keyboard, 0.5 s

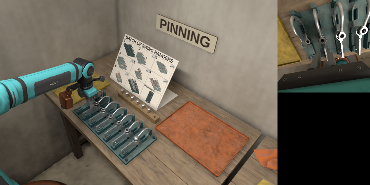R -252 808 829, 0 100 0, 68 0 -74, 20. Base. Camera 900, 0 66 75, 100 0 0

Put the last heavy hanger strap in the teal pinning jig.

> a20 r5 w59 e41
